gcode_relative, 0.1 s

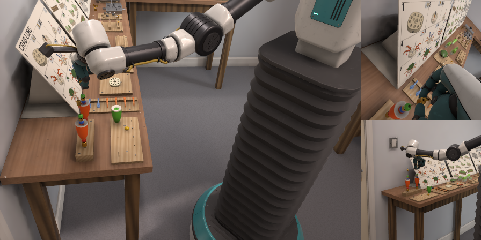R 561 -455 181, 0 -1 -100, -34 -94 1, 1, tips 18 35 106, 19 56 108, 7 45 63, -10 43 56, -22 42 51. Base. Camera 949 247 691, -61 -49 -62, -69 72 10

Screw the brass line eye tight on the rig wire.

G91 G1 X0.0 Y0.0 Z0.0 A0.0 B0.0 C0.0 S0.0
M100 (index) 0.2 1.0 0.1
